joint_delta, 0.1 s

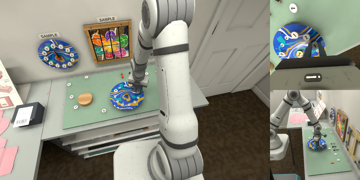R joints -8 32 123 -2 25 -147, 494 60 72, 1 -1 -100, -40 -92 1, 22. Torso joints 525. Base. Head -7 53. Camera -3 141 748, 59 -7 -80, -12 -99 0

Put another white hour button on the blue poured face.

R500509499500492501478 B500500500 E500500
